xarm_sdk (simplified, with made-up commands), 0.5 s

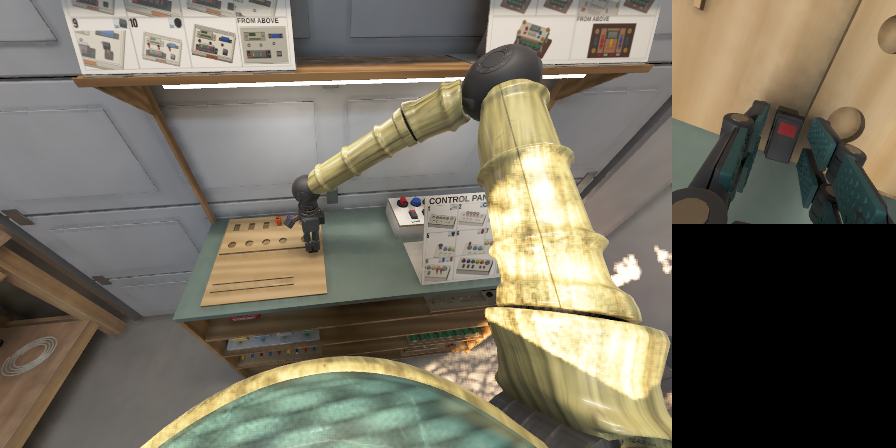R 687 -21 901, -1 1 -100, 100 4 -1, 37. Base. Head -10 44. Camera 132 -15 1520, 71 -12 -69, -17 -98 0
arm.set_servo_cartesian([686.7, -21.3, 901.1, -179.6, -0.6, 92.3])
arm.set_gripper_position(284)
base.move(0.0, 0.0, 0.0)
head.move(-10.0, 44.0)

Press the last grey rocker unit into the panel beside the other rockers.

arm.set_servo_cartesian([686.2, -21.6, 898.9, -179.6, -0.6, 91.8])
arm.set_gripper_position(71)
base.move(-0.1, 0.0, 0.0)
